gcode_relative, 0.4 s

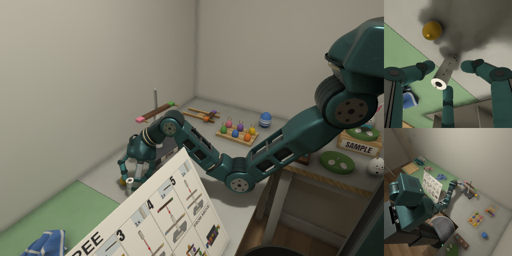R 534 291 61, 6 35 -93, -94 -30 -18, 48, tips 0 -32 153, 28 16 152, -28 16 153. Base. Camera 32 612 617, 54 -66 -53, -77 -64 1

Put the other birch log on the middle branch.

G91 G1 X0.0 Y0.0 Z0.0 A0.0 B0.0 C0.0 S34.2
M100 (thumb) 0.0 10.8 -0.3
M100 (middle) 9.3 -5.0 -0.1
